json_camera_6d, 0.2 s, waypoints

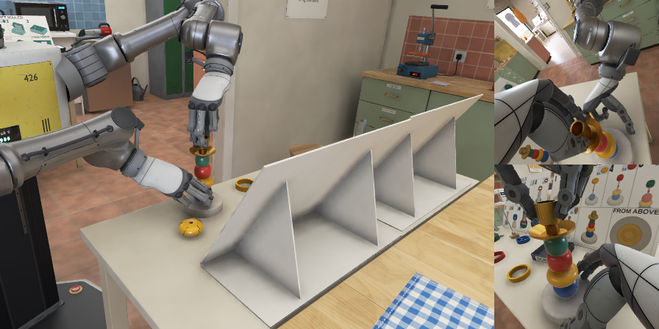R -133 71 895, 30 49 82, 86 22 -46, 78, tips 11 4 134, 26 98 136, 6 98 135, -11 44 71. L -100 -58 851, -4 91 41, 23 -39 89, 19, tips 15 -30 134, 26 -66 136, 7 -66 135, -11 -47 60. Base. Camera 473, 5 -91 -40
{"right": {"position": [-0.133, 0.071, 0.895], "rotation": [0.408, -0.840, 0.358, 0.862, 0.224, -0.455], "gripper": 0.078, "thumb": [0.011, 0.004, 0.134], "index": [0.026, 0.098, 0.136], "middle": [0.006, 0.098, 0.135], "ring": [-0.011, 0.044, 0.071]}, "left": {"position": [-0.100, -0.058, 0.851], "rotation": [-0.972, -0.129, 0.195, 0.230, -0.386, 0.893], "gripper": 0.019, "thumb": [0.015, -0.030, 0.134], "index": [0.026, -0.066, 0.136], "middle": [0.007, -0.066, 0.135], "ring": [-0.011, -0.047, 0.060]}, "base": [0.000, 0.000, 0.000]}

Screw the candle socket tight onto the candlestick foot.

{"right": {"position": [-0.134, 0.078, 0.896], "rotation": [0.425, -0.834, 0.352, 0.858, 0.248, -0.449], "gripper": 0.079, "thumb": [0.010, 0.004, 0.134], "index": [0.026, 0.098, 0.136], "middle": [0.002, 0.102, 0.137], "ring": [-0.011, 0.044, 0.071]}, "left": {"position": [-0.101, -0.057, 0.852], "rotation": [-0.773, -0.293, 0.563, 0.633, -0.288, 0.719], "gripper": 0.004, "thumb": [0.015, -0.043, 0.130], "index": [0.025, -0.056, 0.133], "middle": [0.006, -0.059, 0.133], "ring": [-0.012, -0.046, 0.060]}, "base": [0.000, 0.000, 0.000]}
